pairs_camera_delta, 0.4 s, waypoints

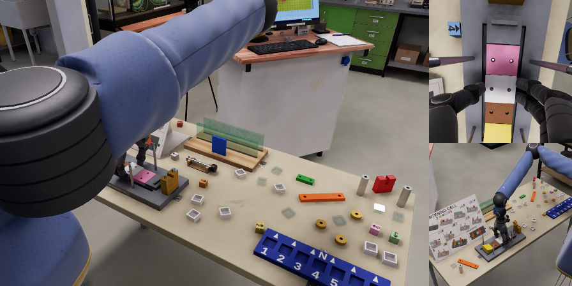R -287 86 1132, -1 85 53, -52 45 -73, 54, tips 0 -39 176, 15 38 177, -15 38 178. Base. Camera 727, 2 -85 -53

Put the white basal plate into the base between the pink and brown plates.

position x=-1 y=-10 z=-7 grip=-15 thumb thumb_x=+0 thumb_y=+13 thumb_z=-2 index index_x=+0 index_y=-10 index_z=-2 middle middle_x=+0 middle_y=-10 middle_z=-2 | base forward=+0 left=+0 turn_left=+0.0
